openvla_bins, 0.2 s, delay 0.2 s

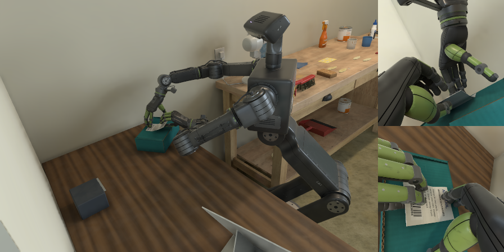R -167 -29 1474, 18 84 51, -76 45 -47, 96, tips 15 -12 123, 21 106 124, 4 107 125, -12 106 122, -27 103 103. L -128 -19 1421, -83 32 46, 50 79 35, 18, tips 15 -31 125, 21 -63 125, 4 -63 125, -12 -63 122, -28 -66 109. Base. Camera 778, -10 -87 -49

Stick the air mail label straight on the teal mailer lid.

128 128 128 128 128 128 255 128 128 128 128 128 128 128 127 128 128 128 128 128 128 128 132 128 127 128 128 128 44 128 128 128 128 128 128 128 128 128 128 128 128 128 128 128 128 128 128
